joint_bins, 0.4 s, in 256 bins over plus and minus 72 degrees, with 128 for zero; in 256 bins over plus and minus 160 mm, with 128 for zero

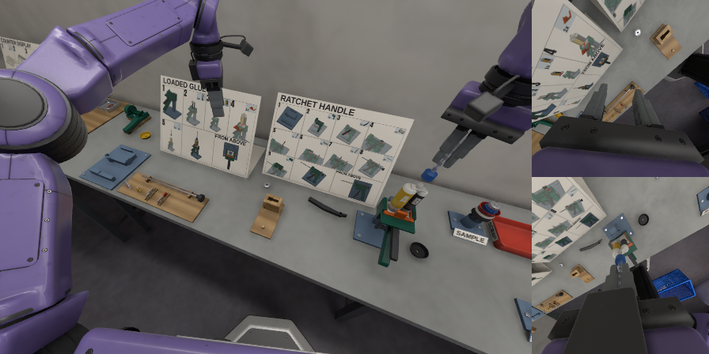R joints 156 57 50 102 79 127 -148, 435 -305 339, 0 1 -100, -65 -76 -1, 8. L joints 126 17 57 52 88 119 -91, 614 181 312, 0 0 -100, -97 -23 0, 46. Torso joints 655. Base. Camera 127 6 607, 65 6 -76, 9 -100 0

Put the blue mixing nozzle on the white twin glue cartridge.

127 130 128 131 127 125 130 0 128 128 128 128 128 128 128 124 128 128 128 128
